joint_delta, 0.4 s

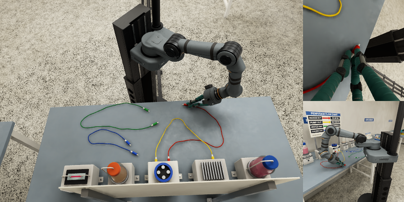R joints -5 -4 65 101 -39 68 -115, 404 -48 19, -59 -39 -71, -60 -39 70, 11. Torso joints 935. Base. Camera 668 -635 1122, -37 35 -86, 74 67 -5

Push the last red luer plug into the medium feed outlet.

R497489457511474522474489
